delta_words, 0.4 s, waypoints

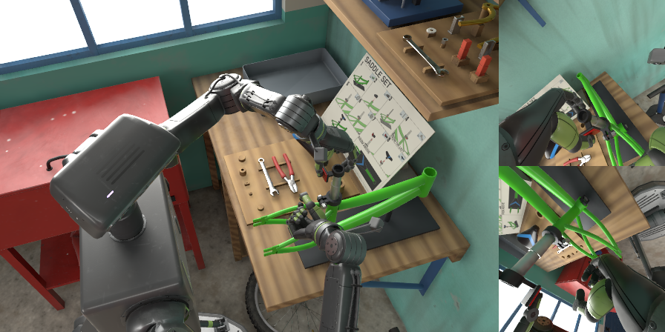R 80 834 613, -42 -10 90, -8 99 7, 8, tips 17 31 106, 18 63 108, 7 43 74, -10 40 66, -22 39 59. L 168 781 661, -1 100 0, -96 -1 -28, 52, tips 16 -13 125, 23 -80 125, 6 -79 125, -10 -43 56, -22 -42 51. Base. Camera 1898, -4 75 66, 100 5 0

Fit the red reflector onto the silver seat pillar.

R right 0 open 1t500501500i500500500m500500500r500500500l500501500 L down 10 close 15t501485499i499508499m500508498r500500500l500500500 B500500500
